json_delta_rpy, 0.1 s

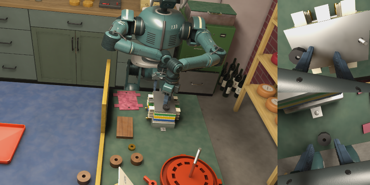R 340 3 58, 1 1 -100, 0 -100 -1, 46. L 527 16 120, 1 0 -100, -90 43 -1, 45. Base. Camera 1625 -255 989, -80 9 -60, 3 99 11

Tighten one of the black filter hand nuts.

{"left": {"position": {"x": 3.4, "y": -8.3, "z": 0.3}, "grip": 0.42}}
